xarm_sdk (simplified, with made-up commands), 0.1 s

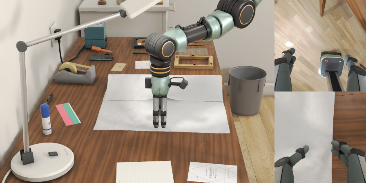R 627 -296 749, 0 0 -100, 72 69 0, 59, tips 0 -39 145, 12 37 146, -12 38 147. L 544 238 818, 0 0 -100, 0 -100 0, 126, tips 0 75 145, 12 -74 147, -12 -74 147. Camera 1500 614 1429, -59 -69 -42, -75 66 -2
right.set_servo_cartesian([626.5, -296.4, 749.3, 179.8, 0.0, 133.8])
right.set_gripper_position(399)
right.move_thumb(0.0, -38.6, 145.3)
right.move_index(11.5, 37.5, 146.4)
right.move_middle(-11.5, 37.9, 146.7)
left.set_servo_cartesian([544.0, 237.7, 817.9, -179.9, 0.1, 0.0])
left.set_gripper_position(850)
left.move_thumb(0.0, 75.1, 145.4)
left.move_index(11.5, -74.1, 146.5)
left.move_middle(-11.5, -74.1, 146.5)

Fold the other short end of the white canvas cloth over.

right.set_servo_cartesian([627.5, -295.8, 736.8, 179.8, 0.0, 133.9])
right.set_gripper_position(402)
right.move_thumb(0.0, -38.1, 145.3)
right.move_index(11.5, 37.8, 146.4)
right.move_middle(-11.5, 37.5, 146.6)
left.set_servo_cartesian([544.2, 237.5, 818.0, -179.9, 0.1, 0.0])
